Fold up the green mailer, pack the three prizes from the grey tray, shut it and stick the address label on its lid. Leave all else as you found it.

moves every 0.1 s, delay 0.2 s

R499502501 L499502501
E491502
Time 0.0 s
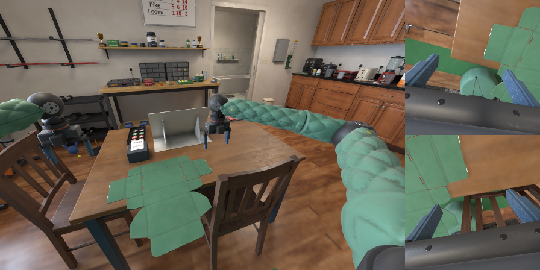C529 R517604411500600500593500537110e632567367 L371593370500600500593500537110e314555260 E478529

E469507
E438515
E404524
E377530
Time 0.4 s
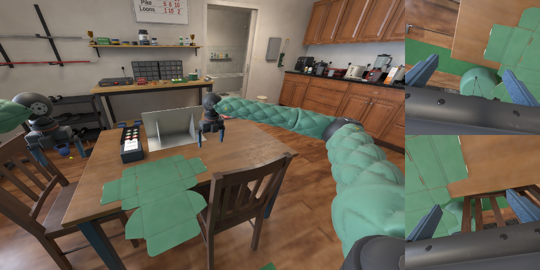C530 R510604412500600500592500540110e626566372 L365593365500600500591500540110e313555253 E476530

E359535
E354536
E362534
E381529
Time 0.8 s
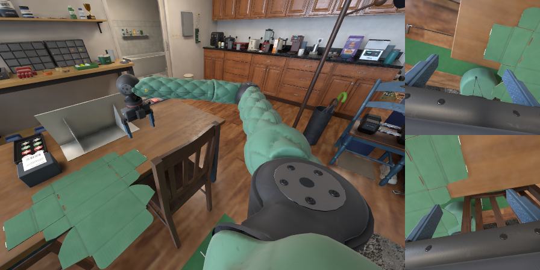C536 R427602398500600500564500577110e549564414 L318591291500600500564500577110e321552168 E450536

E412521
R499501500 E448513
hold
hold
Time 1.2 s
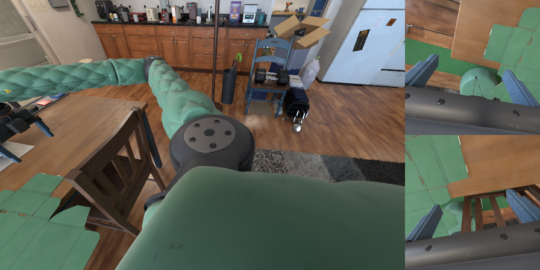C544 R351599338500600500516500599110e447561415 L312588192500600500516500599110e377550087 E419544

hold
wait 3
E502499
E516499
E540497
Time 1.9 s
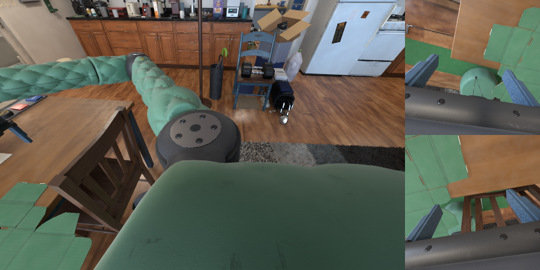C545 R342599326500600500507500600110e432561410 L316587176500600500507500600110e390549077 E414545

E572496
E603494
E629493
E649491
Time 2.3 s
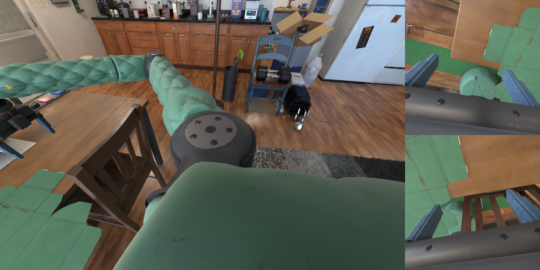C545 R352599340500600500516500599110e449561415 L312588193500600500516500599110e376549088 E419545

E660491
E662490
E653491
E635492
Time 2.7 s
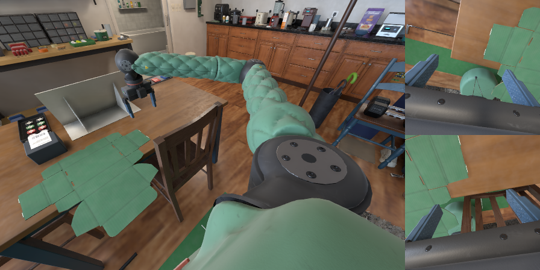C543 R429599400500600500565500576110e552562414 L319588295500600500565500576110e320550172 E451543

E610494
E580496
hold
hold
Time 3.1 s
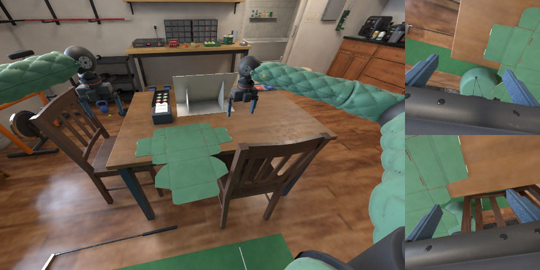C540 R556600405500600500599500516110e658562337 L404589395500600500599500516110e325551301 E491541

hold
hold
hold
hold
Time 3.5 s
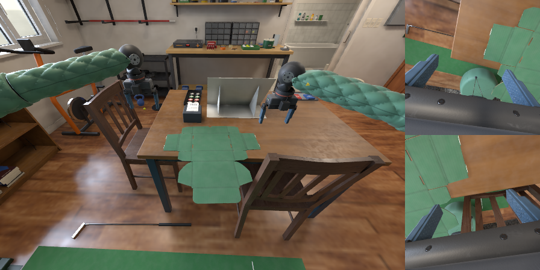C540 R582600393500600500600500500110e673563310 L431589408500600500600500500110e338551327 E500540

hold
R500501501 L500501501
R500496501e502494497 L500496501e498492498
R500488501e502485497 L500488501e498484498
R499480501e502476498 L500480501e498477498
R500477501e501477498 L499477500e498478498
R500476501e501477498 L499476501e499477498
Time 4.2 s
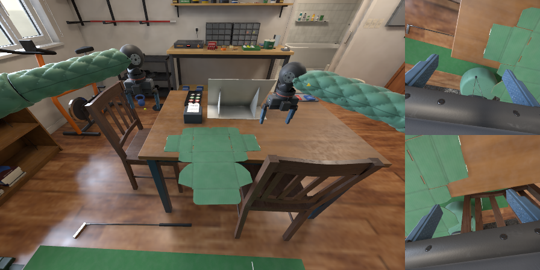C540 R583601393500600500600500500110e673563310 L432589408500600500600500500110e339551327 E500540

R499479501e501478498 L500479502e498477498
R499487501e502480497 L500487501e498480498
R500495501 Le497488497
Re502495497 Le498496498
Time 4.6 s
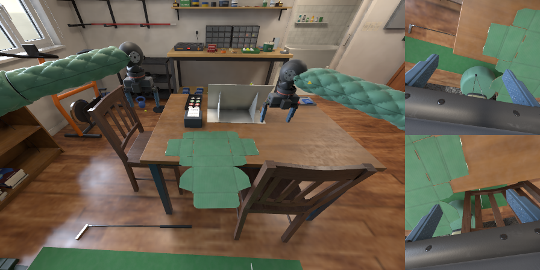C540 R583599393500600500600500500110e673562310 L431588408500600500600500500110e339550328 E500540

hold
hold
hold
hold
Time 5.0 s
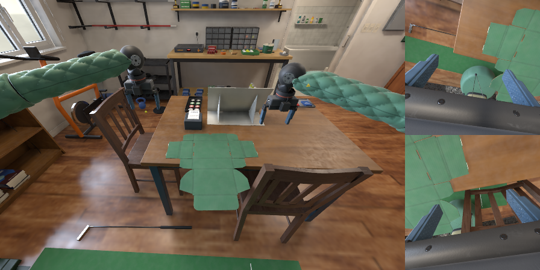C540 R583601393500600500600500500110e673563310 L431590408500600500600500500110e339552328 E500540

B497496501
B491490503
B486484505
B480478506
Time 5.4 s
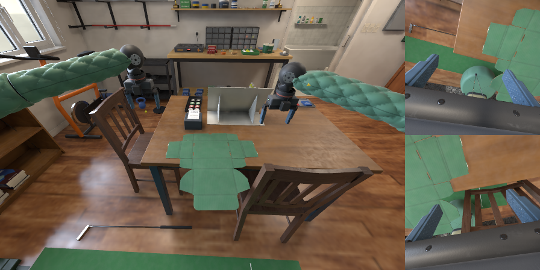C540 R583601393500600500600500500110e674563310 L432589408500600500600500500110e339551327 E500540

B475472508
B470467510
L501502502 B466462511
B461456513
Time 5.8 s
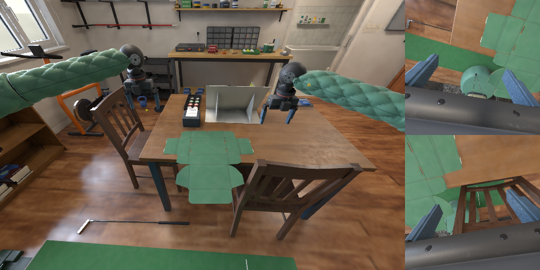C540 R583601393500600500600500500110e674563310 L432589408500600500600500500110e339551327 E500540

B458454513
B454450514
B453447516
B452444518
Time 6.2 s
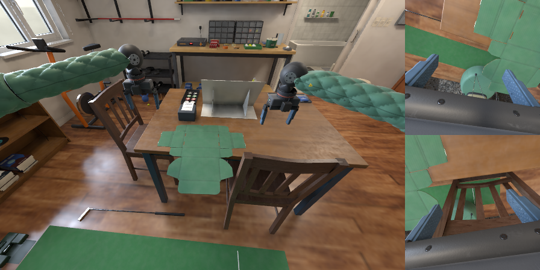C541 R583603388500600499600500500110e675562298 L432592403500600499600500500110e337551316 E500540

B453444516
B456447514
B456448514
B455449514
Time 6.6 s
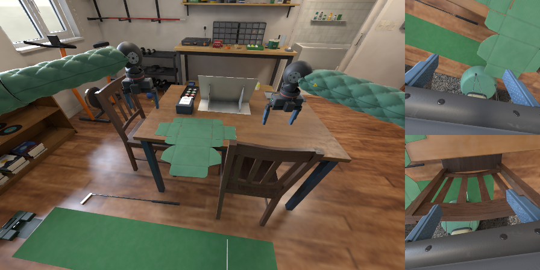C541 R585601386500600500600500500110e678561297 L433591401500600500600500500110e339549317 E500540

B457452514
B460456513
B465461510
B469465509
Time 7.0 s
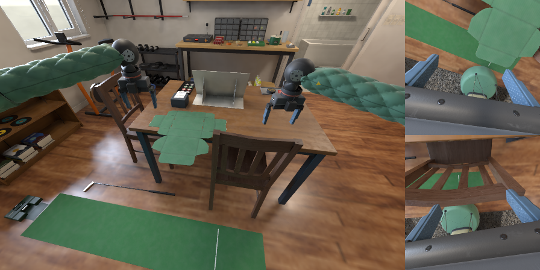C542 R582600382500600500600500500110e677560292 L431589397500600500600500500110e335548307 E500540

B475471508
B479475507
B484482505
B489488503
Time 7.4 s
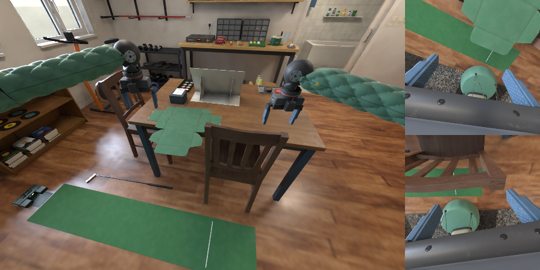C542 R583601384500600500600500500110e677560295 L431589399500600500600500500110e336549311 E500540

hold
hold
hold
hold
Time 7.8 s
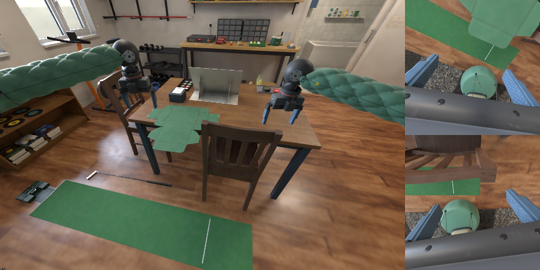C541 R582600384500600500600500500110e675560296 L431589399500600500600500500110e334549313 E500540

hold
hold
hold
hold
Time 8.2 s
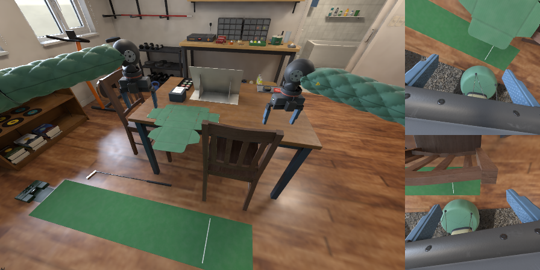C542 R583600383500600500600500500110e677560294 L432589398500600500600500500110e335548312 E500540

hold
R499501498 L499510494505505504493
R500500498 L499519490510510508487
R500499498 L499522488512512510500
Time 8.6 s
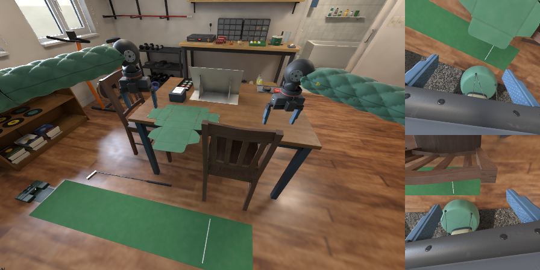C542 R583600383500600500600500500110e676560294 L431589398500600500600500500110e335548312 E500540

L499521489512512510482
L499522490512512510500
L499523490512512510493
L500523490512512510500e504510506
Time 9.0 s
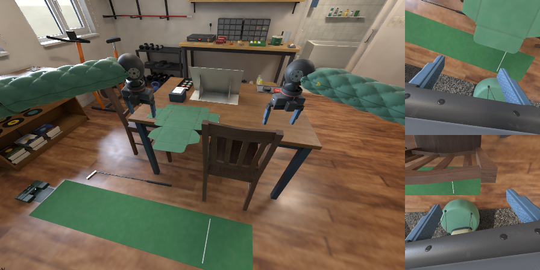C542 R583600383500600500600500500110e677560294 L431596395489598514598513487091e333550310 E500540

L500522490512512510493
L501521489512512510500
L500521489512511510494
L500521490512511510500
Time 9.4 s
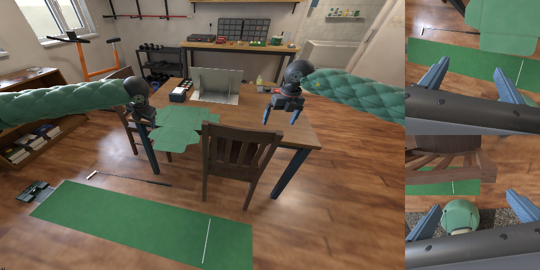C542 R583601383500600500600500500110e677560294 L431608391479590537590533473076e331553307 E500540

L501521490512512510493
L502521490512512510500
L502521491512512510493e505514506
L503521492512512510500e506514507
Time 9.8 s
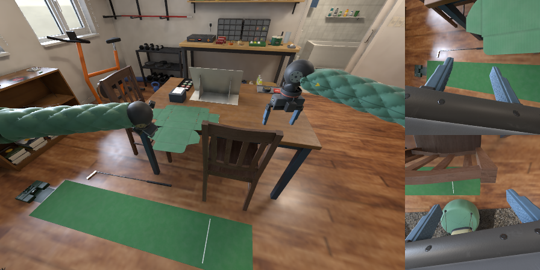C542 R583601383500600500600500500110e676560294 L431616387474578556579551465063e329558305 E500540

L504520494512512510494e505514507
L504520495512512510500
L505521495512512510500
L506522497512512510500
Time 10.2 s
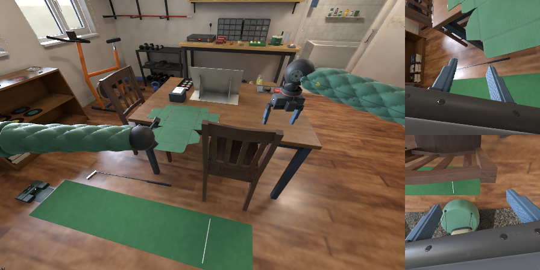C542 R583600383500600500600500500110e676560294 L433624384475563573563568463050e328561304 E500540

L506523498512512510496
L507524499512512510500
L508524500512512510500e511516512
L510525501512512510500e512515514
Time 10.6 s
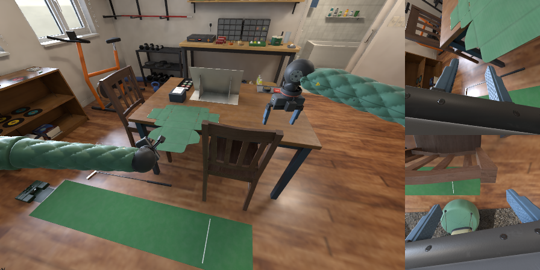C542 R583600383500600500600500500110e676560295 L435634383481545587545583467046e329568304 E500540

L510523503512512510497e513515514
L510523504512512510500e514516514
L510524504512512510500e515516515
L511523504512512510500e516515516
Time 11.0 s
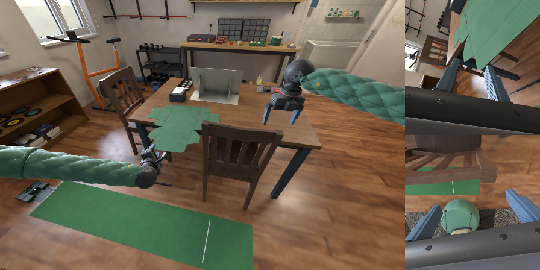C542 R583600383500600500600500500110e676560295 L439643384491527596527593476043e332574306 E500540

L511524504512512510497e516517515
L511524504512512510500e512525507
L510522504511511509500e511527504
L506515501506507506500
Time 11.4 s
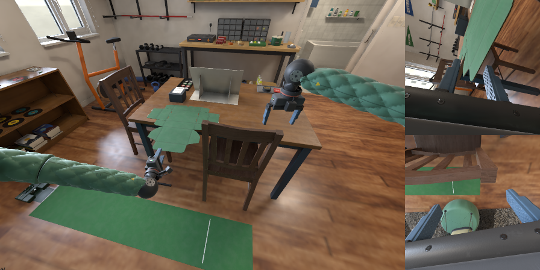C542 R583600383500600500600500500110e676560295 L443652386504511599511599488040e335580310 E500540

L502505499502503502500
hold
hold
hold
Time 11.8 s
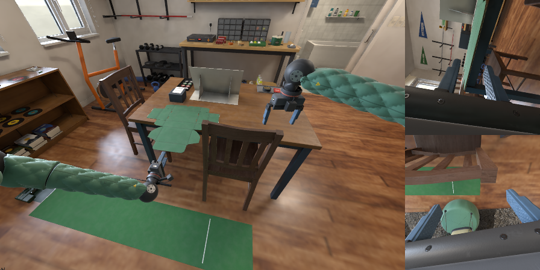C542 R583600383500600500600500500110e677560294 L447659388516500599500600500040e336586309 E500540

hold
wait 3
L502501511501500500497
L505502523501500500494
L506502529e520503522
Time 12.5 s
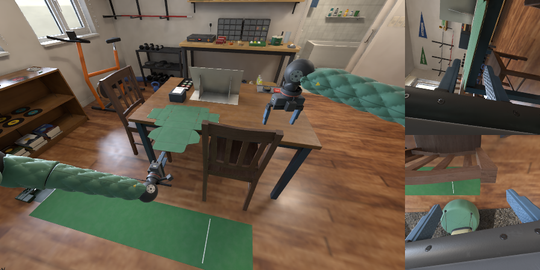C542 R583600383500600500600500500110e676560295 L447659388516500599500600500040e336586309 E500540

L505502527500500500487e519501521
L505500526e519502520
L503500521e517503517
L502500512
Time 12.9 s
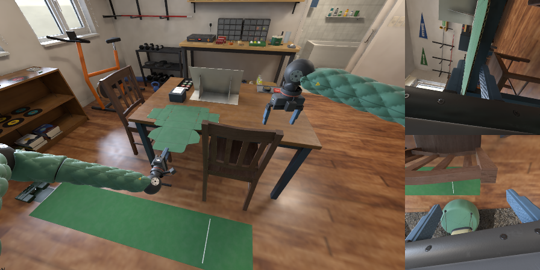C542 R583600383500600500600500500110e676560295 L449660397516499599500600501026e341586314 E500540

hold
hold
L499501498500500500474
hold
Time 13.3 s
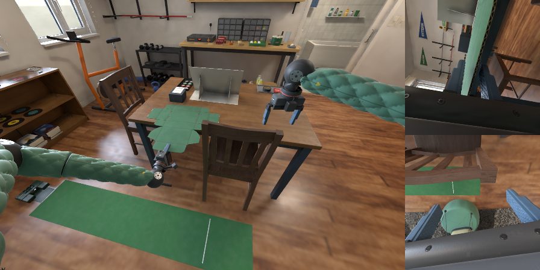C542 R583600383500600500600500500110e676560294 L450660405516499599500600501026e343585316 E500540

hold
hold
hold
hold
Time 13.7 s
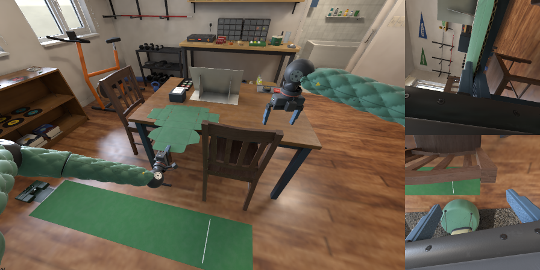C542 R583600383500600500600500500110e676560294 L450660405516499599500600501002e343585316 E500540

L497488499497500501500
L495475500494500501500
L493462502491500501500e492471500
L493456503490500502500e493464501
L497454504489500502500e495463502
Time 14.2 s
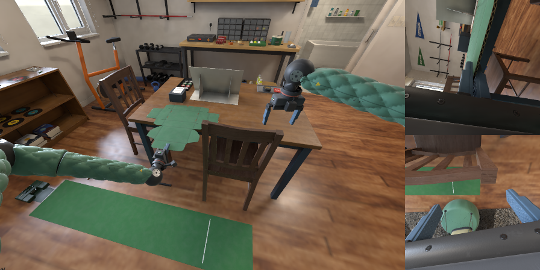C542 R583600383500600500600500500110e676560294 L449655405516504599499600496002e340581314 E500540

L499454505489500502500e499465504
L500455507489500502500e501463506
L501454508489500502500e504461508
Re490503516 L502454509489500502500e508459510
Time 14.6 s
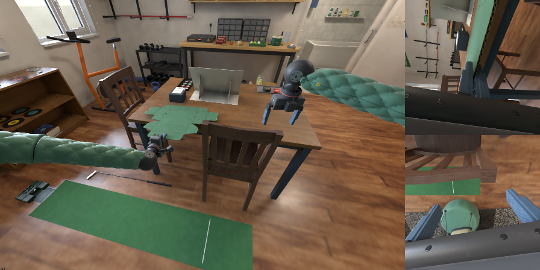C542 R583600383500600500600500500110e677560294 L448636407516520597496598480002e334564311 E500540

L502453510488500502500e511458511
L502456511488500502500e514458512
L502453513488500502500e516454512
L502456514488500502500e519455513
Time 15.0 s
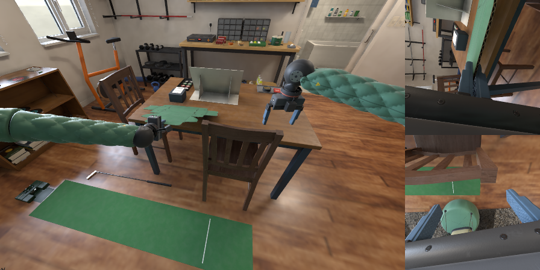C542 R583600383500600500600500500110e677559294 L448616411515537592494593464002e333546310 E500540

L503457515488500502500e524455515
L505457515487500502500
L506457515487500502500
L507458515487499502500
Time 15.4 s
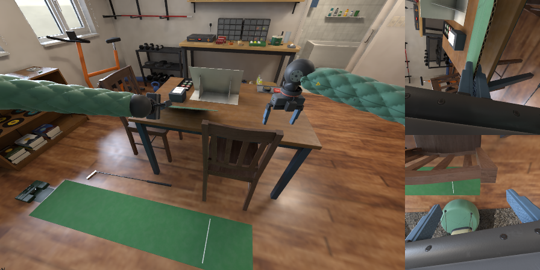C542 R583600383500600500600500500110e677559294 L449597418514553584491585448002e336524309 E500540

L508458516486499502500
L510458517485500503500e541465524
L510458518485500503500e543472526
L510459517485499503500e544482530
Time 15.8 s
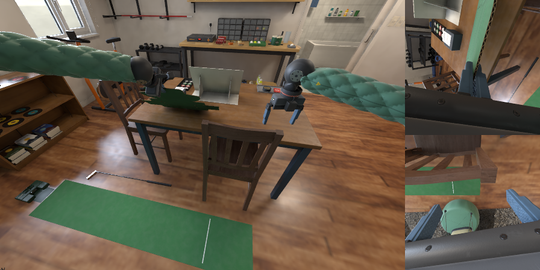C542 R583600383500600500600500500110e676559294 L452578425512569571489572432002e345505310 E500540

L510460516483499502500e544490533
L511461512483500502500e545495535
L511462507483500503500e546499536
L510462504483500503500e547501536
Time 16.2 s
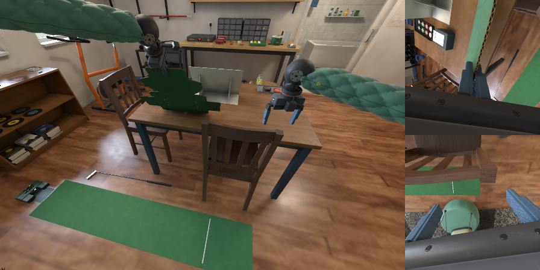C542 R583600383500600500600500500110e676559294 L457561433508584553486554417002e358492314 E500540

L508461502484500502500e547501534
L506463499487500502500e542503530
L503470497492500501500e536506527
L501483498
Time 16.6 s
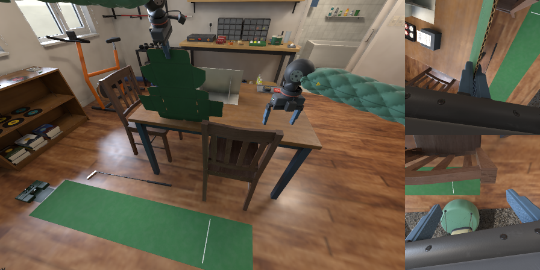C542 R583600383500600500600500500110e676559294 L461546436505594533484533407002e371485320 E500540

L498493499499500500500
hold
hold
hold
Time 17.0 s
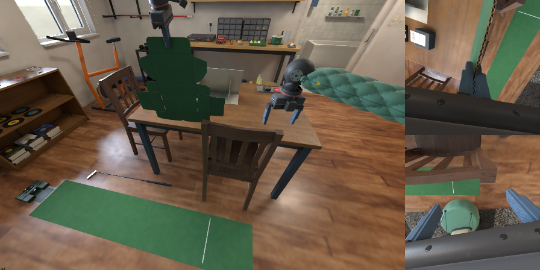C542 R582600383500600500600500500110e676559294 L463536435504597523484523404002e375483321 E500540

B502501495
B505504487
B510507478
B514509469
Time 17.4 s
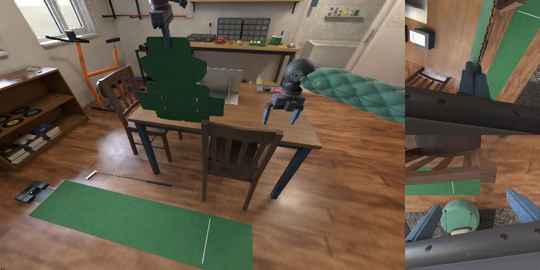C542 R583600383500600500600500500110e676559294 L463536435504597522484523404002e375483322 E500540

B517511461
B520514453
B524516446
B526516442
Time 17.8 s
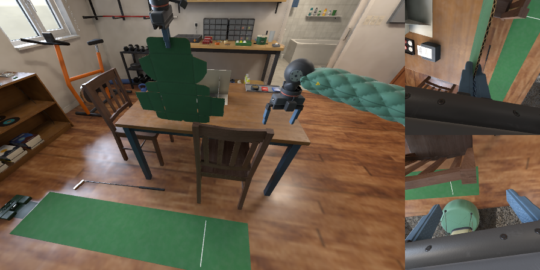C542 R583600383500600500600500500110e676559294 L463536436504597522484523404002e376483322 E500540

B528517437
B529518434
B529519433
B528518436
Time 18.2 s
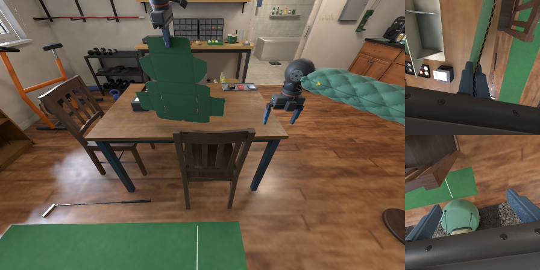C542 R583600383500600500600500500110e676559294 L463536436504597522484523404002e376483322 E500540

B528518437
B526516442
B524515445
B525516447
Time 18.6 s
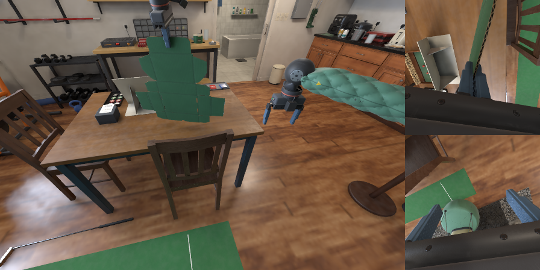C542 R583600382500600500600500500110e676559293 L463536435504597522484522404002e375483321 E500540

B521515457
B515510469
B509506479
B503501489
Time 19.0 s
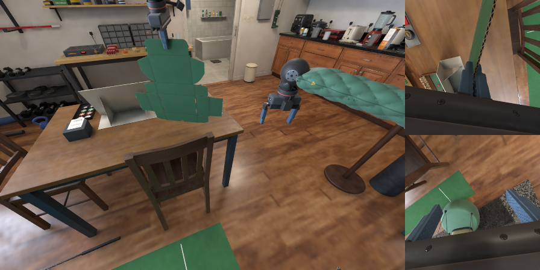C541 R579600385499600500600501500110e669560300 L459535438503597523483523404002e370486328 E500540

hold
hold
hold
hold
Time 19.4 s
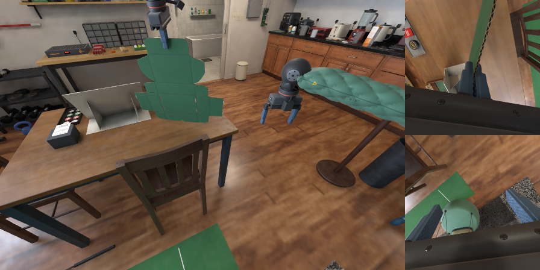C542 R579601383500600500600500500110e671560297 L460536436503597522484523404002e369484322 E500540

hold
hold
hold
hold
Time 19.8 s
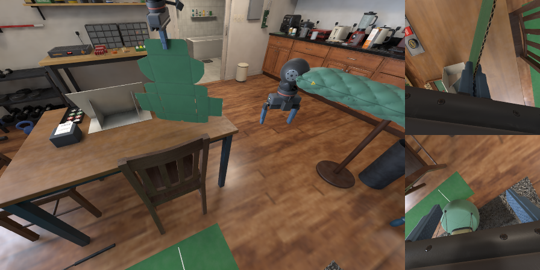C541 R580600385500600500600500500110e672560300 L460536438504597522484523404002e372485325 E500540

hold
hold
R498499497 L505498501501504500500
L513497506501509499500
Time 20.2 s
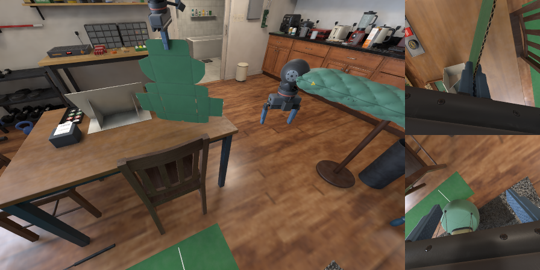C541 R580601385500600500600500500110e671560299 L460537438504597522484522404002e372485325 E500540

L522497514500514500500
L527498521500517500500e554518540
L530501526500518500500e558520540
L530501529501518500500e560523540
